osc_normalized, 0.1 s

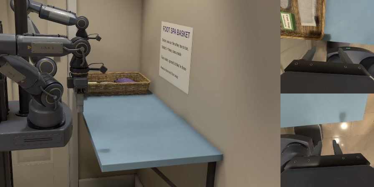R 179 -360 143, 0 0 -100, 0 -100 0, 36. L 257 243 186, 0 0 -100, 0 -100 0, 78. Base. Camera 49 -1615 538, 27 93 -26, 96 -27 4

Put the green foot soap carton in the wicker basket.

done
